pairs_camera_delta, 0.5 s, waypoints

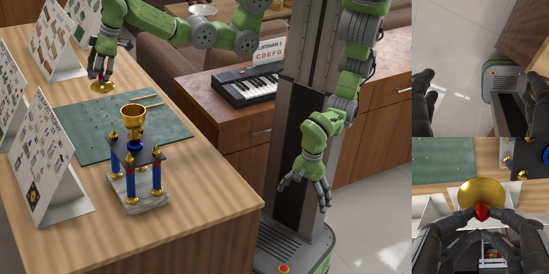R -356 -198 1683, -34 83 43, 41 55 -73, 15, tips 19 -13 146, 18 18 146, -18 5 145, -18 -5 145. L 302 181 1594, -4 81 58, -78 -39 49, 126, tips 18 74 147, 18 -74 147, -18 -74 147, -18 74 147. Base. Camera 1956, 4 -82 -58

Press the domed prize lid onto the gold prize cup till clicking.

R: position x=+88 y=+35 z=-112 rotation rx=-0.1 ry=-13.1 rz=-8.7 grip=-15 thumb thumb_x=+0 thumb_y=+21 thumb_z=-11 index index_x=+0 index_y=-31 index_z=-15 middle middle_x=+0 middle_y=-28 middle_z=-17 ring ring_x=+0 ring_y=+28 ring_z=-18 | L: position x=+0 y=+0 z=+0 rotation rx=+0.0 ry=+0.0 rz=+0.1 | base forward=+0 left=+0 turn_left=+0.0
